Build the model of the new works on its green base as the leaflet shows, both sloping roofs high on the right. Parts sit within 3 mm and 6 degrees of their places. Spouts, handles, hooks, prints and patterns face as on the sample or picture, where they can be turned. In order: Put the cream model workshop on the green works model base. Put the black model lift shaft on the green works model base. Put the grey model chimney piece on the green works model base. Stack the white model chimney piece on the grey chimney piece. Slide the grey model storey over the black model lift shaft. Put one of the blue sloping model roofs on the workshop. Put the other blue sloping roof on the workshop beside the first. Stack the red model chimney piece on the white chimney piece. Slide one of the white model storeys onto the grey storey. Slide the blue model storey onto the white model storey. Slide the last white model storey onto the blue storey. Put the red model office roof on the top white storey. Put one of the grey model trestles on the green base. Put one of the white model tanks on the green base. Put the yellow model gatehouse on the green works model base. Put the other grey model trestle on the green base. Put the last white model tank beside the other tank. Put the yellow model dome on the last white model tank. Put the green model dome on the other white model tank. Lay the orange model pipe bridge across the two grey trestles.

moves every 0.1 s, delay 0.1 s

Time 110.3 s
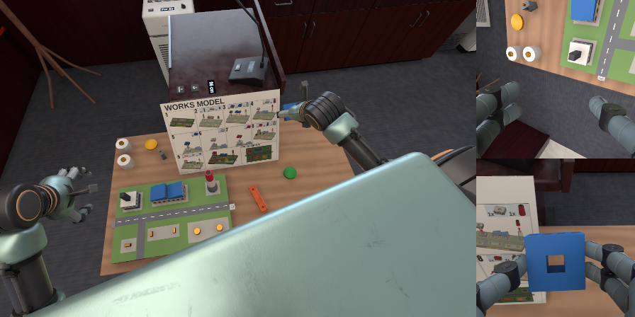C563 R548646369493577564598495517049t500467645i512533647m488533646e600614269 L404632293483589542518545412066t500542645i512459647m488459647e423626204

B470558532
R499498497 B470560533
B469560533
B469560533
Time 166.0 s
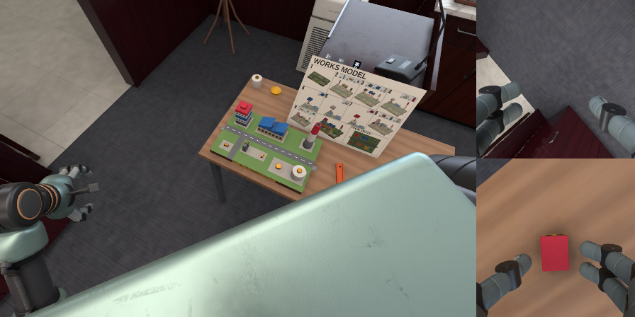C563 R660695291485598491451500587047t500468646i512531646m488531646e629576263 L404632293483589542518545413066t500542645i512459647m488459647e424627205

R498520498i500489500
R499517499t500506498i500496499m500496499
R499510499t500513495i500491497m500491497
Rt500521492i500485495m500486495
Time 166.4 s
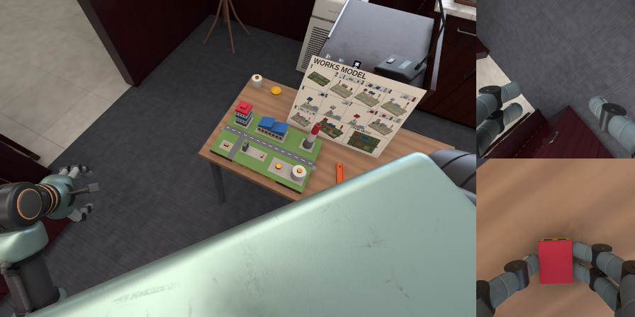C563 R660703291484598491451500587028t500477645i512523646m488522647e624588264 L404632293483589542518545413066t500542645i512459647m488459647e424627205

hold
Rt500520492i500484495m500484494
Rt500518493m500484495
Ri500485495
R499498499t500517494i500486496m500485496
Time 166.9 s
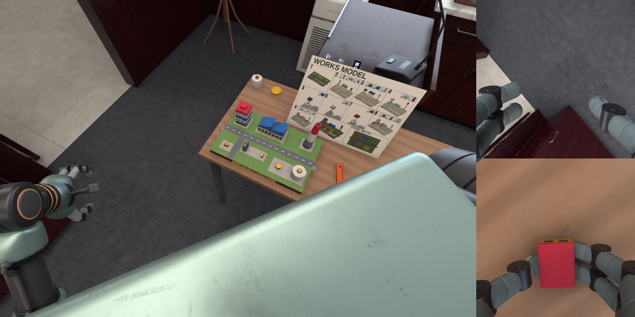C563 R660703291485598491450500587024t500480644i512522646m488521646e623589264 L404632293483589542518545413066t500542645i512459647m488459647e424627205

R499494499
R498490501500501500500t500517494
R492490505499502501500t500516494i500487496m500486495
R484492509498504502500t500515494m500487495
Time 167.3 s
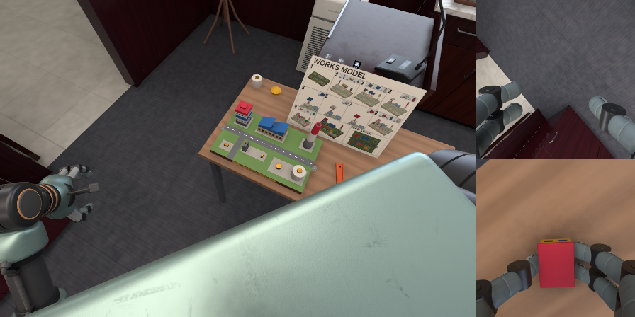C563 R660701291485598491451500587024t500480645i512521646m488521646e625586263 L404632293483589542518545413066t500542645i512459647m488459647e424627205

R473492517498506502500t500514495i500488497m500488496
R462491524498507502500i500489497
R453489529497508502500m500489496
R448488531497509502500t500513495
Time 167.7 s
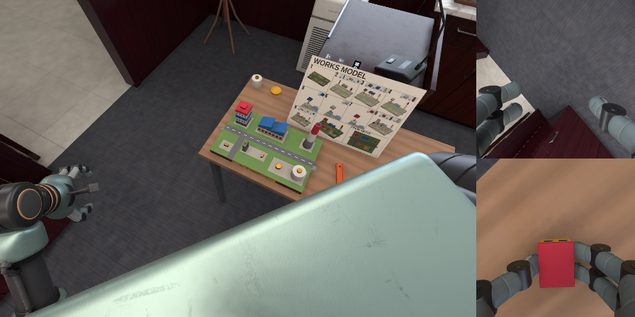C563 R646698300481598489460502591025t500480645i512522646m488521646e628580265 L404632293483589542518545413066t500542645i512459647m488459647e424627205

R445487531498509502500
R445487530499510503500i500490497m500489497
R445486530499510503500
R445486529499510502500
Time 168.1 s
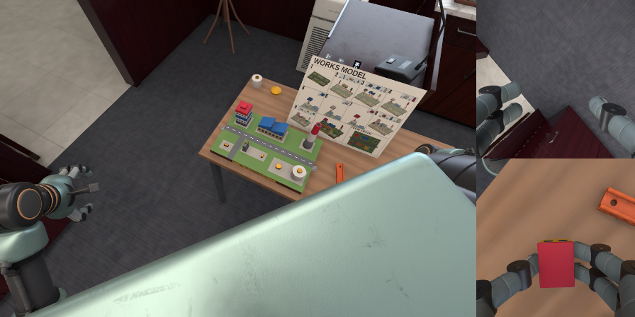C563 R626693312477597489471504596025t500480645i512522646m488521646e629574271 L404632293483589542518545413066t500542645i512459647m488459647e424627205

R445485528499511502500
R445485527500511502500
R444484526500511501500
R444484525500511501500
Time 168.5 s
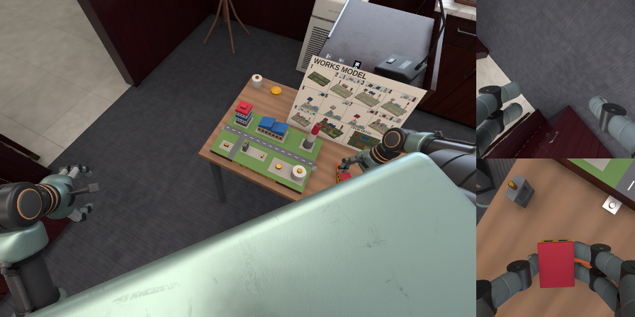C563 R601687325473596492486504599025t500480645i512522646m488521646e628576274 L404632293483589542518545413066t500542645i512459647m488459647e424627205

R443484524500511501500
R442485523500512501500
R444486522501512501500
R444486522501511500500
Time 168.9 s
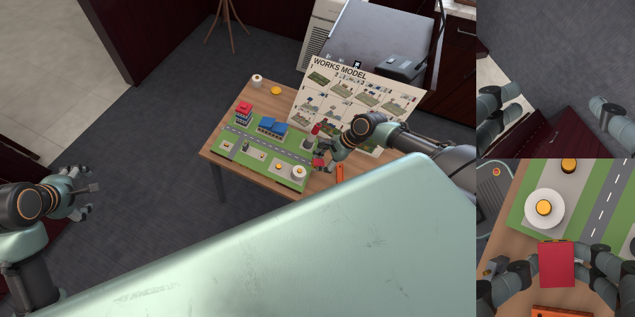C563 R573680338471596497505505600025t500480645i512522646m488521646e622590273 L404632293483589542518545413066t500542645i512459647m488459647e424627205

R441486521501511500500
R442488520501510499500
R441490520501510499500
R439492520501510498500
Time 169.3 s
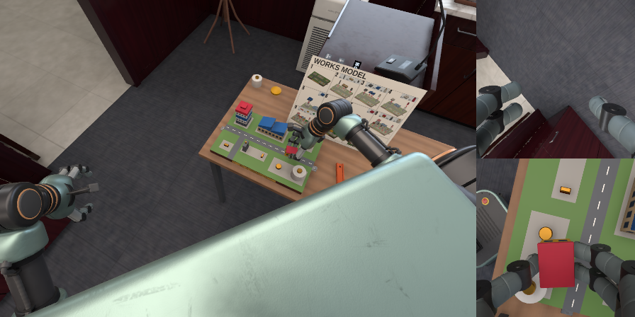C563 R551676347471596502519503598025t500480645i512522646m488521646e603611274 L404632293483589542518545413066t500542645i512459647m488459647e424627205

R439495520500510498500
R439497520500509498500
R440502519500508497500
R440507518500508497500
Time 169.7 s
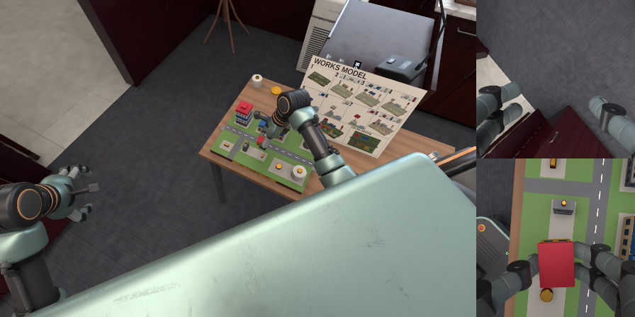C563 R522674357475597507535503594025t500480645i512522646m488521646e571625279 L404632293483589542518545413066t500542645i512459647m488459647e424627205

R442513518500507497500t500512496
R445519517501506496500
R454526515501504496500
R466531511500503497500
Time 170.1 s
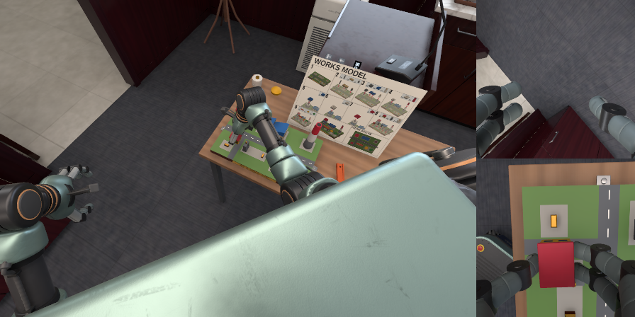C563 R496681365481598508544501590025t500479645i512522646m488521646e541623286 L404632293483589542518545413066t500542645i512459647m488459647e425627205

R481528506500502498500
R494521502500501499500
R500510500500501500500
R501502499
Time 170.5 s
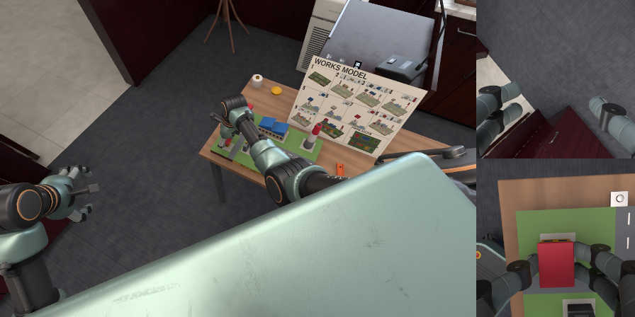C563 R489692368484598508546500589025t500479645i512522646m488521646e532618293 L404632293483589542518545413066t500542645i512459647m488459647e425626204

hold
hold
hold
hold
R503499500
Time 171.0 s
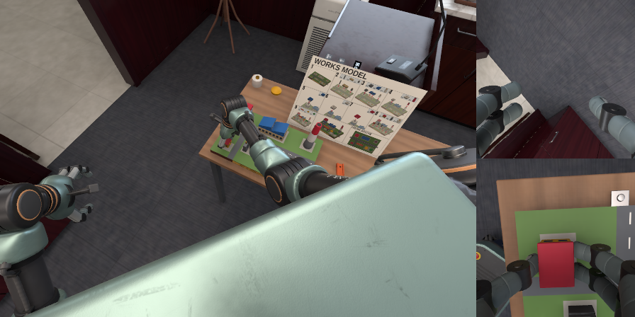C563 R489692368484598508547500588025t500479645i512522646m488521646e532618293 L404632293483589542518545413066t500542645i512459647m488459647e424627205

hold
R502499499
hold
hold
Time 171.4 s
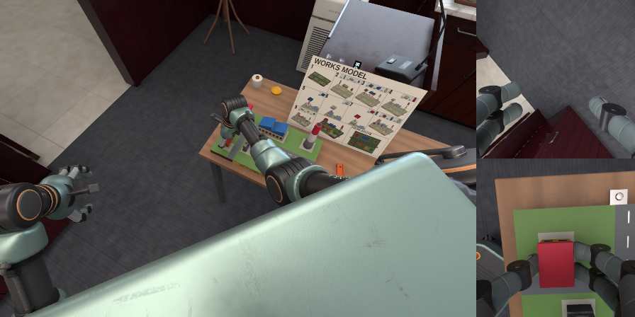C563 R489692368484598508547500588025t500479645i512522646m488521646e532618293 L404632293483589542518545413066t500542645i512459647m488459647e424627205

hold
R501503500500500499500
R501506500500499499500
R501506499
R501505499
